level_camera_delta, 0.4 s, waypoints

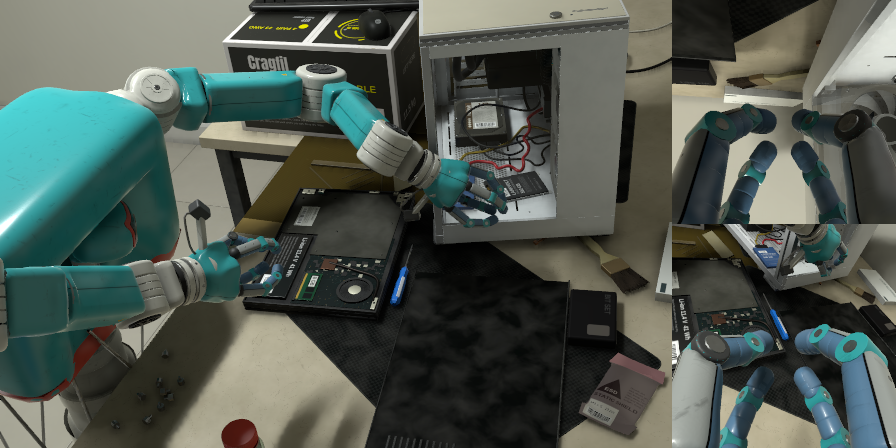R -196 720 912, 66 36 66, 50 45 -74, 26, tips 0 -19 123, 20 0 123, 0 20 123, -20 0 123. L 149 823 1110, 78 62 -5, -39 55 74, 20, tips 0 17 123, 16 0 123, 0 -16 123, -17 0 123. Camera 936, -8 59 80, 99 14 0

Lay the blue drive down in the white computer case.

R501500502500500500501i500500500m500500500r500500500 L509496523499506503502t500502500i500500500m500500500r500500500
